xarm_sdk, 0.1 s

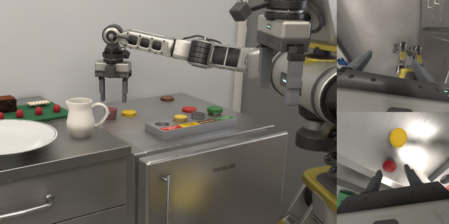R 466 -569 75, -1 -1 -100, -94 35 1, 61. L 272 299 309, 0 0 -100, 0 -100 0, 110. Base. Camera 632 1137 516, -19 -94 -27, -98 19 3
right.set_servo_cartesian([466.0, -569.0, 74.9, 179.5, -0.6, -110.7])
right.set_gripper_position(473)
left.set_servo_cartesian([271.6, 299.1, 309.4, -180.0, 0.0, 0.0])
left.set_gripper_position(850)
base.move(0.0, 0.0, 0.0)

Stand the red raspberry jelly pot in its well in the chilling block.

right.set_servo_cartesian([473.8, -572.6, 74.4, 180.1, -0.1, -110.7])
left.set_servo_cartesian([271.2, 299.2, 309.5, -180.0, 0.0, 0.0])
base.move(-0.1, 0.0, 0.0)
